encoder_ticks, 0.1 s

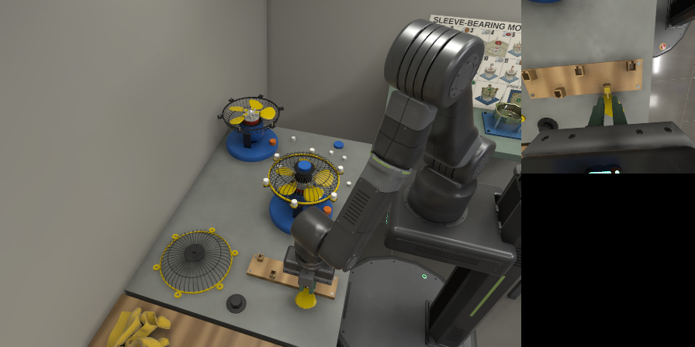R joints -58 48 103 0 29 -32, 337 319 45, 0 0 -100, -100 0 0, 13. Torso joints 482. Base. Camera 287 779 862, 24 -68 -69, -95 -31 -2
1390,2592,3221,2052,2380,1679,13,482,0,0,2048

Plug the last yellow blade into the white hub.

1390,2601,3221,2052,2371,1679,13,482,0,0,2048
